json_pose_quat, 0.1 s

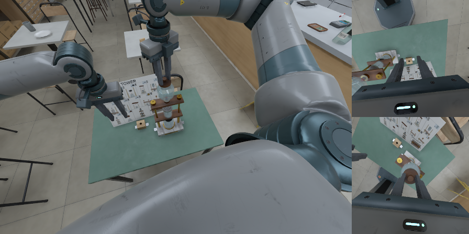R 502 -166 452, 0 -1 -100, 34 -94 1, 34. L 472 74 363, 0 0 -100, 18 98 0, 46. Base. Camera 117 -31 802, 46 -23 -86, -44 -90 0
{"right": {"position": [0.502, -0.166, 0.452], "rotation": [0.003, 0.985, 0.170, 0.000], "gripper": 0.034}, "left": {"position": [0.472, 0.074, 0.363], "rotation": [0.001, -0.092, -0.996, -0.001], "gripper": 0.046}, "base": [0.000, 0.000, 0.000]}

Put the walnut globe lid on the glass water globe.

{"right": {"position": [0.501, -0.166, 0.454], "rotation": [0.002, 0.985, 0.170, 0.000]}}
